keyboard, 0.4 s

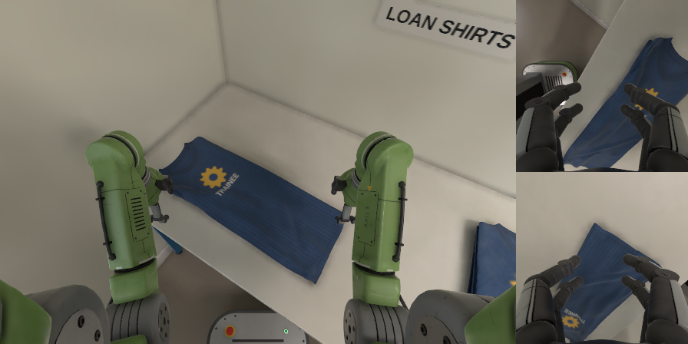R 234 620 315, -1 99 11, 0 11 -99, 60, tips 19 -38 147, 18 38 147, -18 39 147, -18 -39 147. L -270 619 317, -1 99 11, 1 -11 99, 61, tips 19 39 147, 18 -38 147, -18 -38 147, -18 38 147. Base. Head 0 56. Camera 790, 0 83 56, 100 0 0

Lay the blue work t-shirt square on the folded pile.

B 7 -42 4.3
